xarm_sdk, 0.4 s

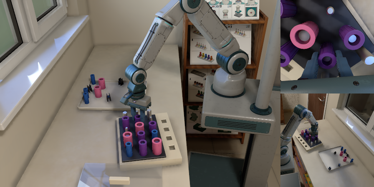R 442 285 90, 0 0 -100, 96 -27 0, 31. Base. Camera 152 1232 841, 24 -81 -53, -97 -25 -5
arm.set_servo_cartesian([441.5, 285.3, 90.2, 179.8, 0.0, 74.5])
arm.set_gripper_position(242)
base.move(0.0, 0.0, 0.0)

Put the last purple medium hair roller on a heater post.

arm.set_servo_cartesian([441.6, 285.4, 90.0, 179.9, 0.1, 74.5])
arm.set_gripper_position(435)
base.move(-0.1, 0.0, 0.0)
